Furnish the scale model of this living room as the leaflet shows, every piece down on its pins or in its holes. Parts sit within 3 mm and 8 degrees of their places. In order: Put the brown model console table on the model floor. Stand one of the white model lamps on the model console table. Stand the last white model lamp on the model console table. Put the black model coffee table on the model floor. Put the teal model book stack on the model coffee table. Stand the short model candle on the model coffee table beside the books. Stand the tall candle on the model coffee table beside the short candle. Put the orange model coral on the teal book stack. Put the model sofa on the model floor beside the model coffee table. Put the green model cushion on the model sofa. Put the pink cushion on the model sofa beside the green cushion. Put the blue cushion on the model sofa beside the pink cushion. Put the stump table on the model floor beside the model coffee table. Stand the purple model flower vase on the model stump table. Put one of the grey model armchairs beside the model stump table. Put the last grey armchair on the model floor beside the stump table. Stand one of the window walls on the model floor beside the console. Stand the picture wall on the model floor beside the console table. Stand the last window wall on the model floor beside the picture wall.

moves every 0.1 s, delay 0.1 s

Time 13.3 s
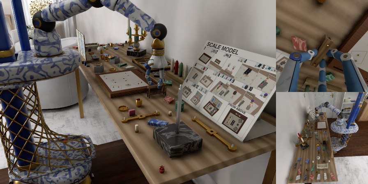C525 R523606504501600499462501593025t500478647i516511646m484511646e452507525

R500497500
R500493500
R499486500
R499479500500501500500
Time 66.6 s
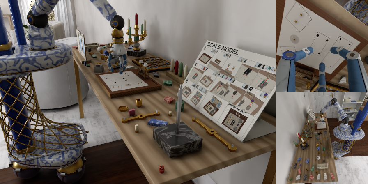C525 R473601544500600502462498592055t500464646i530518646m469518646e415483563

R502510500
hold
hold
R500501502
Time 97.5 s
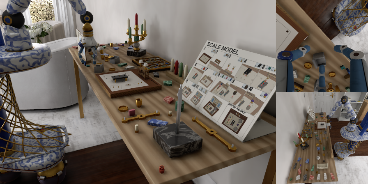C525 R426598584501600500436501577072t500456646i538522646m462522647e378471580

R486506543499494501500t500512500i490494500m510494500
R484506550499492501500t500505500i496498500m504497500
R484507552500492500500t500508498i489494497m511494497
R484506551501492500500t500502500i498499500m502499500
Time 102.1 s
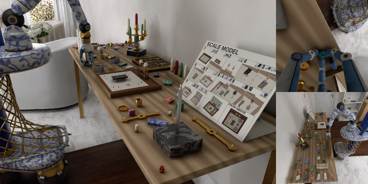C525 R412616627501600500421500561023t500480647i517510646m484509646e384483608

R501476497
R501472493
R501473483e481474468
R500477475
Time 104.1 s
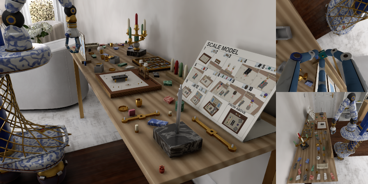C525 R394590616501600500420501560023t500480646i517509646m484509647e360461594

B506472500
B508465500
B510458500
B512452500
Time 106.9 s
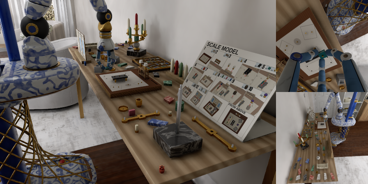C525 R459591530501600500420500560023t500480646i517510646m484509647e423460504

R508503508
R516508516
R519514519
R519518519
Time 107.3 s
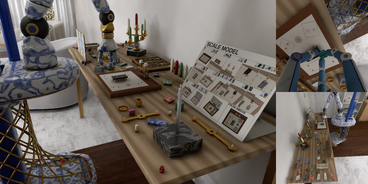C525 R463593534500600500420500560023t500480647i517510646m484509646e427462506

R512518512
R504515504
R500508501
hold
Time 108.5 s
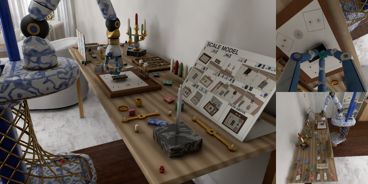C525 R468601539501600500420500560023t500480647i518509646m484509646e436468511

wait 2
R500502501500499500500
R500504501
R500505501500499500500
R500505501
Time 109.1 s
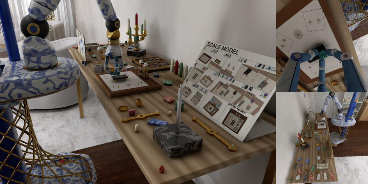C525 R468602539500600500419500559023t500480647i518509646m484509646e436469512

R500506501t500504498
R500505500
R500504500
R500503500
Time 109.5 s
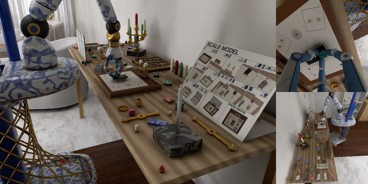C525 R468604539500600500419500559023t500480646i518509646m484509646e438470513

hold
hold
hold
Rt500501500i499499500m502499499
Rt500501500i499500500m501500500
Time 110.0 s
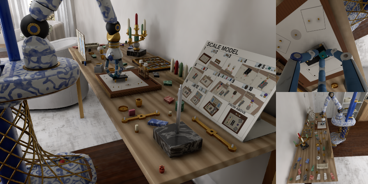C525 R468605539500600500419500559023t500481646i518509646m484509646e438471513

Rt500499500i501500500m499500500
Rt500498500i501501500m498501500
hold
hold
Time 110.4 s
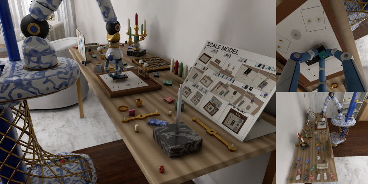C525 R468605539500600500419500559025t500479646i519510647m483510647e438471513

Rm498501500
hold
Ri500501500
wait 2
R499497500
R500494500
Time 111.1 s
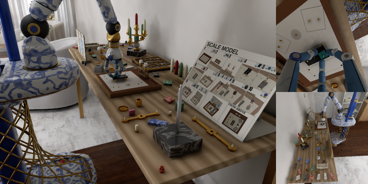C525 R468605539500600500419500559028t500478646i519511647m481511647e438471513

R501488499
R502483497500501500500
R507481490500504500500
R514484482500506500500
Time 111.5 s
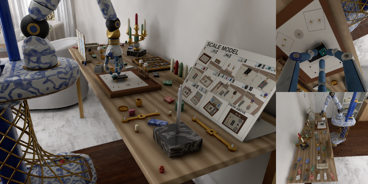C525 R468600538501600500420501559028t500478646i519511647m481511647e435468510

R521491474500509500500
R527497467500512500500
R530501462500514500500
R531503461500514500500
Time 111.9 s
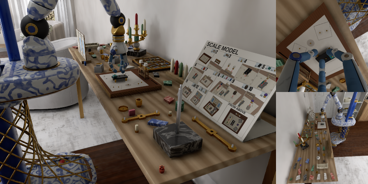C525 R477595527501600500428501570028t500478646i519511647m481511647e435467503

R531504461500514500500
R531504461500514500500
R532503460499514500500
R531503460499514499500
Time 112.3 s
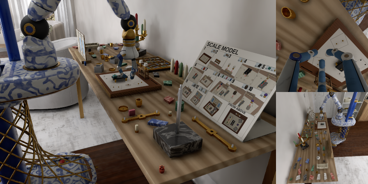C525 R490597509500600501445500584028t500478646i519511647m481511647e441471495

R531504461500515499500
R531504461500515499500
R532504461500514499500e515516488
R532503461500514500500
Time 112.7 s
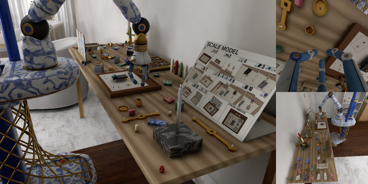C525 R504598491500600500466500594028t500478646i519511647m481511647e448477487

R531503461499514500500
R531504460499514499500
R531504461500514499500
R531504462500514499500
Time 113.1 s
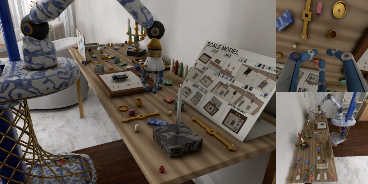C525 R518600473500600500487500599028t500478646i519511647m481511647e455486481

R528503466499513499500
R523503471499510499500
R516502479500507499500
R510501487500505499500
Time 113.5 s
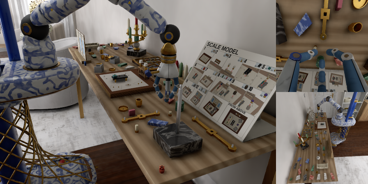C525 R530602458500600500506500600028t500478646i519511647m481511647e461498474

R505500494
hold
hold
hold
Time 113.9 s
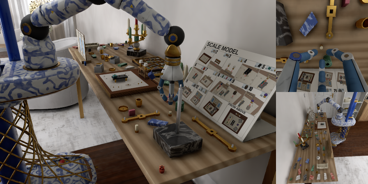C525 R532602454501600500510500599028t500478646i519511647m481511647e462501473

R501505500t500502500i497498499m503498499
R501511500t500511495i486492493m514492493
R502518500t500503499i496498498m504498498
R502522500t500511495i486492493m514492493
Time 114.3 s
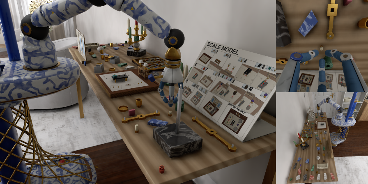C525 R533605454501600500510500599014t500484644i512507644m487507644e463503473

R501523499t500496503i506503504m494503504
R500520499t500502499i497498499m503498499
R500514500t500493504i509505505m491505505
R500509500t500496502
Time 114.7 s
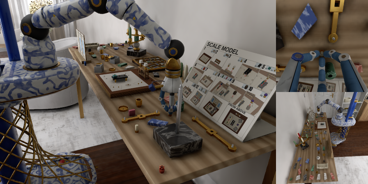C525 R533615454501600500510500599011t500485644i511506644m489506644e465509472

R500504500
hold
hold
Rt500503500i497498500m503498500
Rt500505500i495497500m505497500
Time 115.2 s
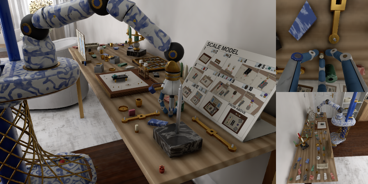C525 R533616454501600500510500599023t500481647i517510647m483510647e466511472

Rt500505500
Rt500505500i495497500m505497500
Rt500503499i496498498m504498498
Rt500504498i495497497m505497497
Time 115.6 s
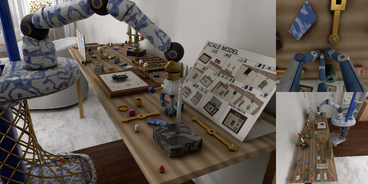C525 R533616454501600500510500599011t500487647i512507647m488507647e466511472

Rt500504498i495497497m505497497
Rm504498498
Ri496498499
hold
hold
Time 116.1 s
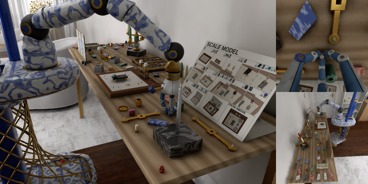C525 R533616454501600500510500599009t500488646i511506646m489506646e466511472

R500497500
R500493500
R500486500
R499479501
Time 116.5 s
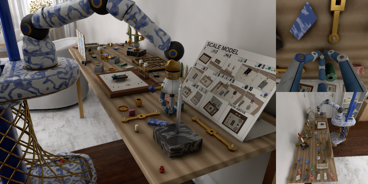C525 R533615454501600500510500599009t500488646i510506647m489506646e466510472

R496473505
R492472511
R486477520
R480484529
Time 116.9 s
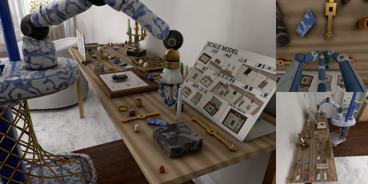C525 R532604456501600500510500599009t500488646i510506647m489506646e462501473

R474490536
R471494540
R470496542
R470496542
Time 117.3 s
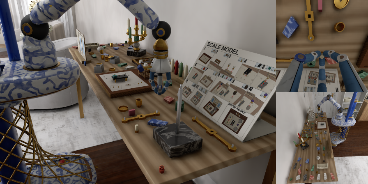C525 R521599472502600500510500599009t500488646i510506647m489506646e456487481

R470496542
R470497542i496497497m503497499
R470497542
R470496542
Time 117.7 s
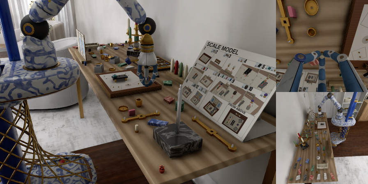C525 R508598491502600500510500599009t500488646i510506647m489506646e449478491

R470496542e484487525
R470497542
R470497543
R470496542
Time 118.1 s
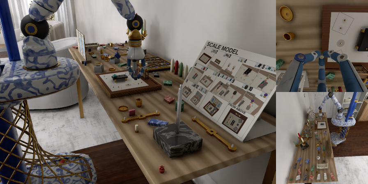C525 R495596510502600500510500599008t500488646i510506646m489506647e442472502

R470496542
R471497541
R473500539i497497499m505498498
R476503533
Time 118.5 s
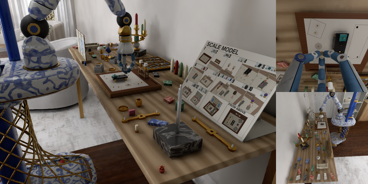C525 R482595529501600500510500599008t500488646i510506646m489506647e435468511

R483507524
R490510515
R495510507
R498508502
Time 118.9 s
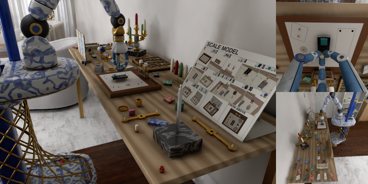C525 R474598541501600500510500599008t500488646i511506647m490506647e433468518

R500504500i495498498m503498499
hold
hold
R500503500
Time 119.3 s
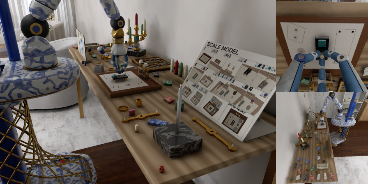C525 R474600541501600500510500599009t500488646i510506647m489506647e434470519

R500505500
R501506500m504497498
R501507500
R500506500
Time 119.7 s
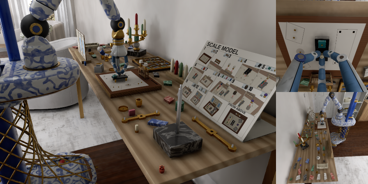C525 R474602541501600500510500599009t500488646i510506647m489506647e435471519

R500504500
hold
hold
hold
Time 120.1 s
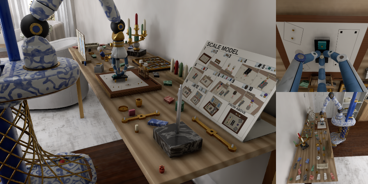C525 R474604541501600500510500599008t500488646i510506647m489506647e437472520

Rt500502499i497498498m503499498
Rt500501500i499499500m501500500
Rt500499500i501500500m499500500
Rt500499500i501501500m499501500
